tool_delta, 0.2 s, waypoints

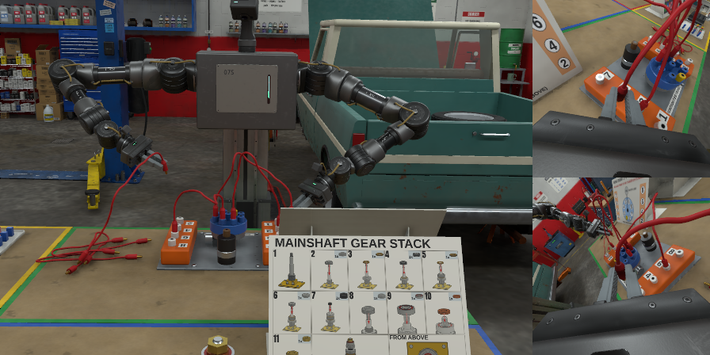R -331 432 1726, 88 40 -27, -42 35 -84, 15. L 98 554 1644, -73 53 -44, -53 -1 85, 15. Base. Camera 697, 1 26 96, 100 -2 0

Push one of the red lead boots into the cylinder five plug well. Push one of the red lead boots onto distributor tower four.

R464457657487497461485 L513493519500499500485 B500500500
